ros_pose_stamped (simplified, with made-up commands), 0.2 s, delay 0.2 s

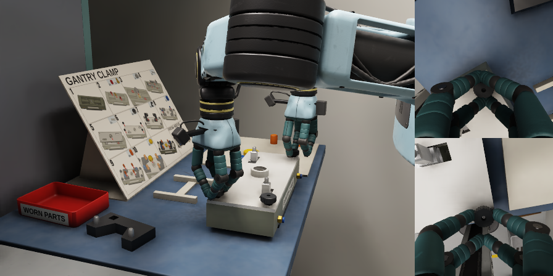R 314 -141 77, 1 0 -100, -19 -98 0, 19, tips 18 -17 130, 19 17 131, -19 5 126, -19 -5 126. L 425 146 78, 0 0 -100, 86 -51 0, 0, tips 19 1 128, 19 -7 132, -19 -1 129, -19 5 131. Base. Camera 200 834 370, 32 -91 -26, -94 -33 0
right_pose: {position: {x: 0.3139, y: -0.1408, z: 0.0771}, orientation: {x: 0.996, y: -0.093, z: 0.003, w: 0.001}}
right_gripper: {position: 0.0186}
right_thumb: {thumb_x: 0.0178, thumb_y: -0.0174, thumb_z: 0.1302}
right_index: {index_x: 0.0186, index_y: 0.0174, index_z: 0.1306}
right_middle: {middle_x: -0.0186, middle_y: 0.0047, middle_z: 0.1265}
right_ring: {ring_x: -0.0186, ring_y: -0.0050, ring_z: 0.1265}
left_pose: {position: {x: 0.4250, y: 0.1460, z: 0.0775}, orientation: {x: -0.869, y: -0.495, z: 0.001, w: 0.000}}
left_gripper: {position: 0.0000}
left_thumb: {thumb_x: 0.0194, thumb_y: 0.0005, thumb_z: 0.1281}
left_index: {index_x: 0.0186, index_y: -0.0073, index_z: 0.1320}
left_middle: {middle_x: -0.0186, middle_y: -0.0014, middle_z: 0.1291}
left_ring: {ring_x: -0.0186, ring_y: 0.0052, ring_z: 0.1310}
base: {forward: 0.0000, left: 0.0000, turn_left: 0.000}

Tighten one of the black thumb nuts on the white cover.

right_pose: {position: {x: 0.3245, y: -0.1287, z: 0.0777}, orientation: {x: 0.813, y: -0.583, z: 0.004, w: 0.001}}
right_gripper: {position: 0.0037}
right_thumb: {thumb_x: 0.0181, thumb_y: 0.0105, thumb_z: 0.1156}
right_index: {index_x: 0.0186, index_y: -0.0222, index_z: 0.1051}
right_middle: {middle_x: -0.0186, middle_y: -0.0210, middle_z: 0.1078}
right_ring: {ring_x: -0.0186, ring_y: 0.0208, ring_z: 0.1078}
left_pose: {position: {x: 0.4247, y: 0.1458, z: 0.0771}, orientation: {x: -1.000, y: 0.021, z: 0.002, w: 0.002}}
left_thumb: {thumb_x: 0.0184, thumb_y: -0.0207, thumb_z: 0.1135}
left_index: {index_x: 0.0186, index_y: 0.0328, index_z: 0.0998}
left_middle: {middle_x: -0.0186, middle_y: 0.0316, middle_z: 0.1012}
left_ring: {ring_x: -0.0186, ring_y: -0.0321, ring_z: 0.0998}
